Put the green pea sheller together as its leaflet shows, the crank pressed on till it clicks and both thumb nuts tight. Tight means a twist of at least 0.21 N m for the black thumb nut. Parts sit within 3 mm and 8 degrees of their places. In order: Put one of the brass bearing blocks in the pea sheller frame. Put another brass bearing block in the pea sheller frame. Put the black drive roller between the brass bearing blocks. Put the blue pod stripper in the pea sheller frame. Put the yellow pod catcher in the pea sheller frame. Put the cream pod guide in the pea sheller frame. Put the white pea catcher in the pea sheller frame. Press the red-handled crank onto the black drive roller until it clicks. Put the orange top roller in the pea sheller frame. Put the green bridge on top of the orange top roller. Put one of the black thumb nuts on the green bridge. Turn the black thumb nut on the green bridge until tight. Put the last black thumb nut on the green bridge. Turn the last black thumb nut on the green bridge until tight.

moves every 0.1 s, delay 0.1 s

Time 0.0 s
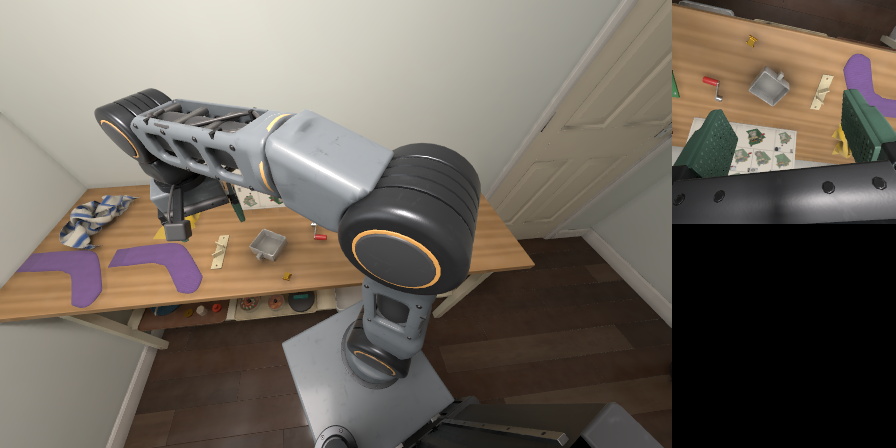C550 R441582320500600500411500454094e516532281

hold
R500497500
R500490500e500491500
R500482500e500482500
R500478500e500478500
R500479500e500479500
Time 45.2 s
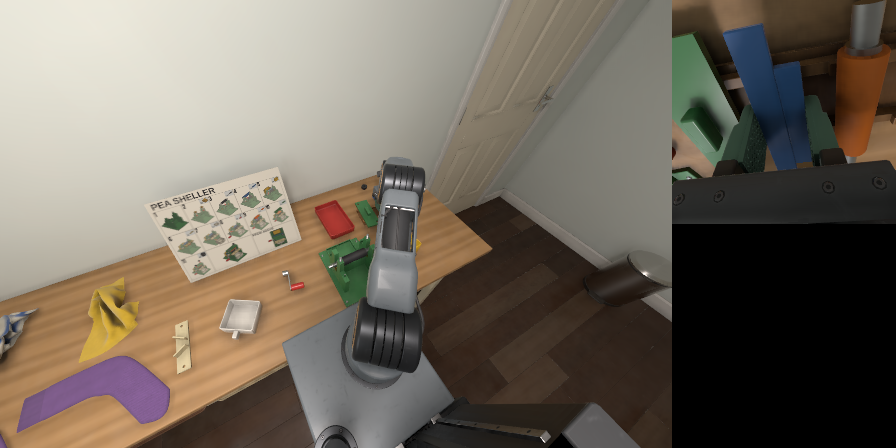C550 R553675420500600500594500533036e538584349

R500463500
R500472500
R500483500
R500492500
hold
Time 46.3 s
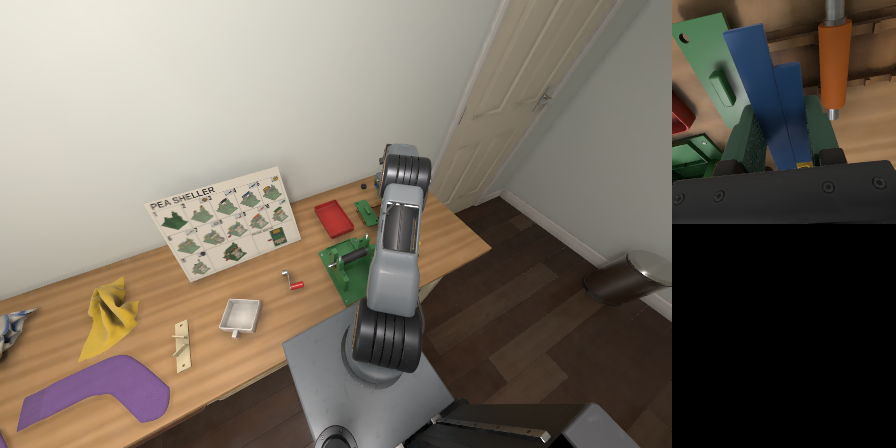C551 R553661420500600500594500533036e537575345

B451500502
B443500501
B440500501
B439500500
B444500500
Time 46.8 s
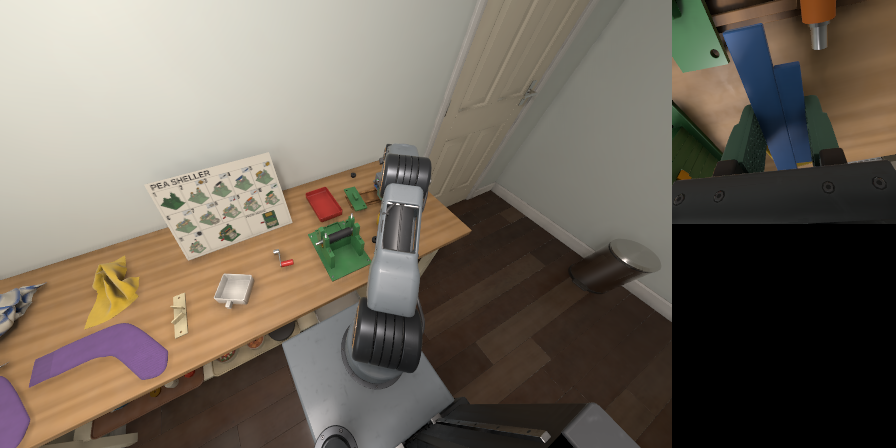C550 R553660420500600500594500533036e537574346

B451500500
B460500500
B473500500
B487500500
hold
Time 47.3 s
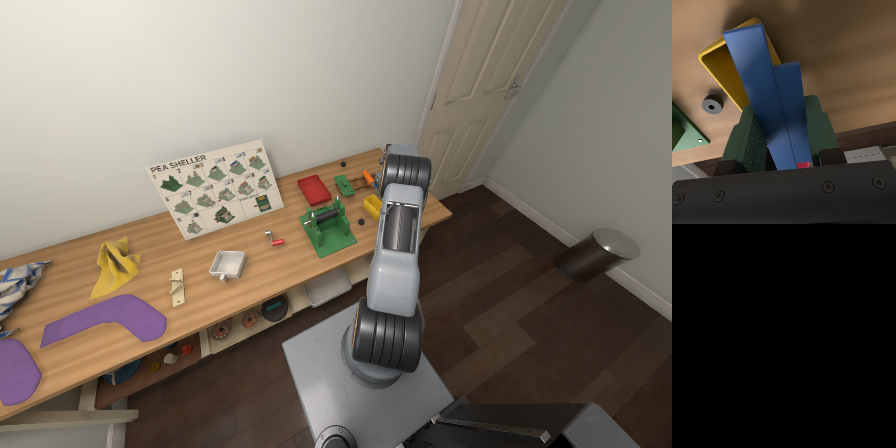C550 R553660421500600500594500533036e536574346

hold
hold
hold
R494498499500500503500 B500500500
R487495498500500507500
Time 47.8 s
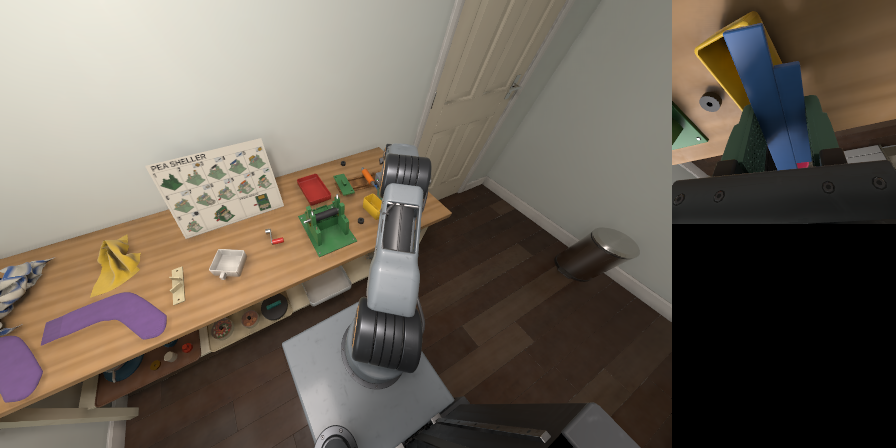C550 R553660420500600500594500533036e537574346

R476491496500501513500
R465487495500501519500
R453483493499501525500
R446479491499501530500
R442476491500501532500
